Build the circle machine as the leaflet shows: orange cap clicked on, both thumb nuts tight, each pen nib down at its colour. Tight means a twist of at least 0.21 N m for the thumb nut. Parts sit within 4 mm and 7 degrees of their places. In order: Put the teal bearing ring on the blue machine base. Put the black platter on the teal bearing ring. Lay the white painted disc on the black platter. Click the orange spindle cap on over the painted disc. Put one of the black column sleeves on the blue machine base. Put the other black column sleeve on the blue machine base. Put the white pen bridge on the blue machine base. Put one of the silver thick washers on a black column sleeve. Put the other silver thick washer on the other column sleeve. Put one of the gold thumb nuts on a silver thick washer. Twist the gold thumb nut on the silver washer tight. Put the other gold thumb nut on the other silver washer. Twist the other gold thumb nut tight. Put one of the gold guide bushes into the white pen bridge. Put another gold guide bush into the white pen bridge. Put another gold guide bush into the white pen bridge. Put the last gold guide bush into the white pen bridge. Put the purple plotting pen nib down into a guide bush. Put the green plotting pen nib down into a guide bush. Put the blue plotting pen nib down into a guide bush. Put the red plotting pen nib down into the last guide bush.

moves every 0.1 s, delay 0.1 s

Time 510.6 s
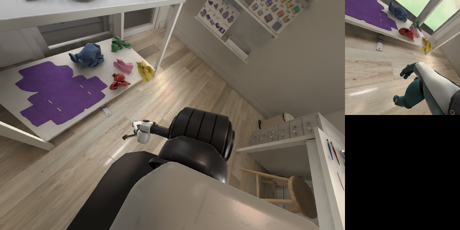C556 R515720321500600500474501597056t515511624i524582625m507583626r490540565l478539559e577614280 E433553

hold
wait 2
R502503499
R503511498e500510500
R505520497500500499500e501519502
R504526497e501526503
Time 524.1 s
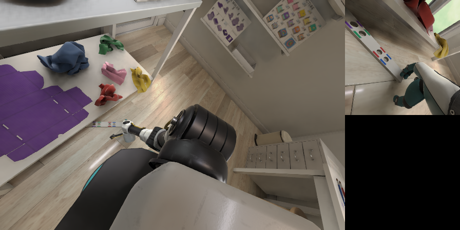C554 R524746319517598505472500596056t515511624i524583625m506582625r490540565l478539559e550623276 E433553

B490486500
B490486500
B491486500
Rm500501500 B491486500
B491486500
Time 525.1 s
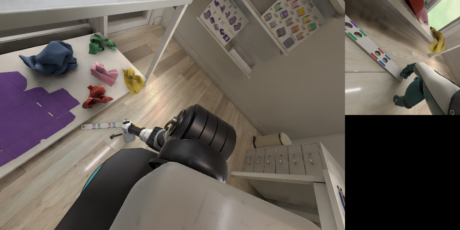C554 R524746319517598505472500596056t515511624i524583626m506583625r490540565l478539559e551623276 E433553

B492488500
B492488500
B493489500
B493490500
B493490500
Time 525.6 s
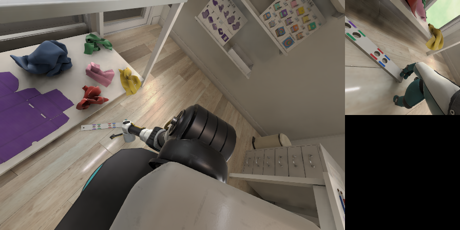C554 R524746319517598505472500596055t515511624i524582626m506582625r490540565l478539559e550623275 E433553

B493490500
Ri499501499 B494491500
Rm500501500 B494491501
Ri499501500 B494491501
B495492500
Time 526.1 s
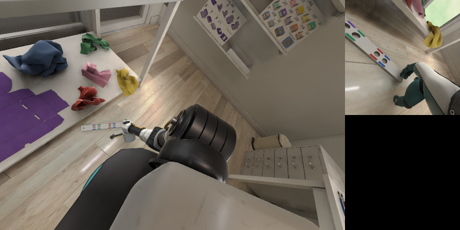C554 R524746319517598505473500596056t515511624i524582625m506582625r490540565l478539559e550623275 E433553

B495493500
B496494500
B496494500
B496494500
Rm500500501 B496494500
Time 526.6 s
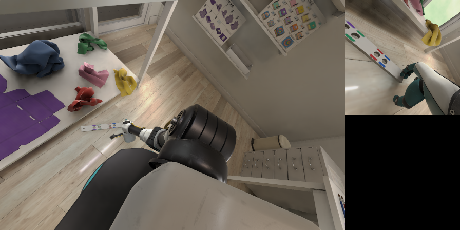C554 R524746319517598505473500596056t515511624i523582625m506583625r490540565l478539559e550623275 E433553

B497495500
B497496500
B498497500
B498497500
hold
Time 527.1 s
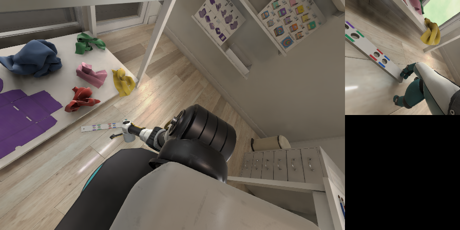C554 R524746319517598505472500596056t515511624i523582625m506582625r490540565l478539559e550623275 E433553

Ri500501500 B499498500
hold
Ri501500500
hold
hold
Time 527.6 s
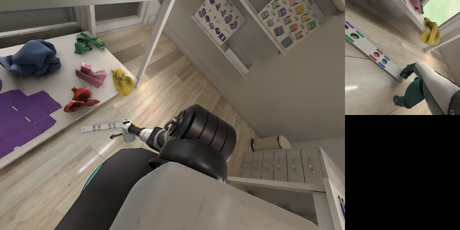C554 R524746319517598505472500596056t515511624i524582625m506582625r490540565l478539559e550623275 E433553

R501492499
R503487498500500501500m501501500
R506485496499499506500
R509487494497499511500i499500500m500500499
R511489494496499512500
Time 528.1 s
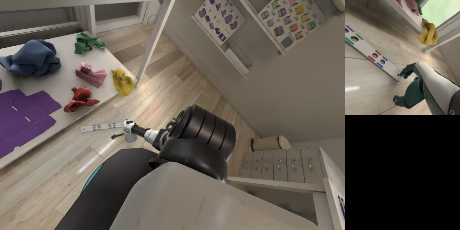C554 R526742318511599503472500596056t515511624i524582625m507583625r490540565l478539559e561621273 E433553

R509492494496499511500
R506495496498499507500
R503497498
hold
hold
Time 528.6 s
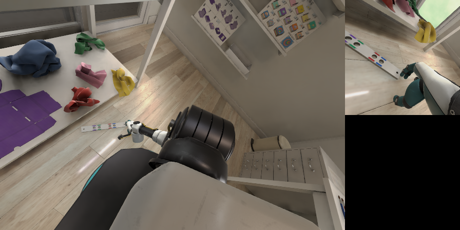C554 R528740316500600500471500596056t515511624i523582625m506583625r490540565l478539559e567619273 E433553

hold
B503501500
B510505500
B521510500
B533514500
B541518500
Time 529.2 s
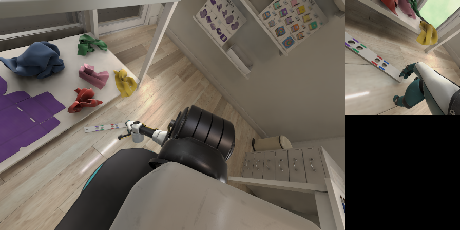C555 R527740316500600500471500596056t515511624i523582625m506583625r490540565l478539559e566620273 E433553

B545521500
B546521500
B545520500
B539517500
B531514500
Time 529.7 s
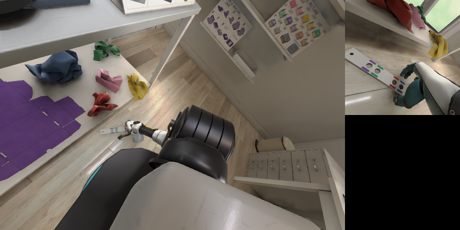C554 R529740316501600500471500596056t515511624i523582625m506583625r490540565l478539559e568619273 E433553

B521510500
B510505500
hold
hold
hold
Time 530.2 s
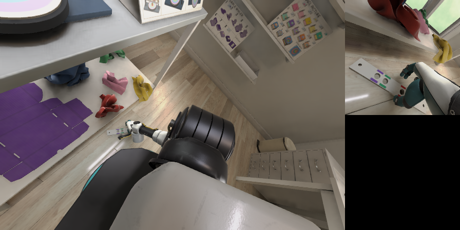C554 R528740316500600500471500596056t515511624i523582625m506583625r490540565l478539559e567619273 E433553

R499501500
R498503499
R498505499
R497504499
R498504499
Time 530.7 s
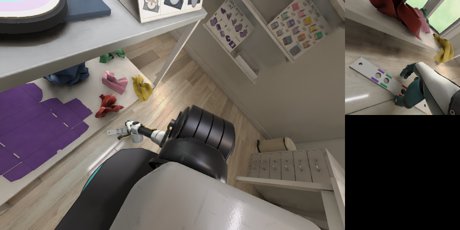C554 R527742316500600500471500596056t515511624i523582625m506583625r490540565l478539559e564621273 E433553

R498504499
R499505500
R499505500
R500505500
R499504500
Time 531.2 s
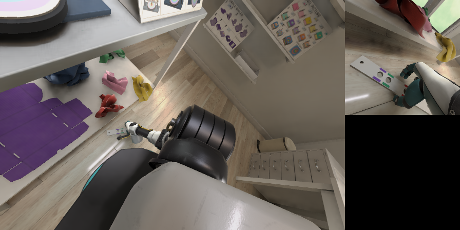C554 R527746316500600500471500596056t515511624i523582625m506583625r490540565l478539559e559622273 E433553

R500504500
R500505500
R500504500
R500502499
R500501499
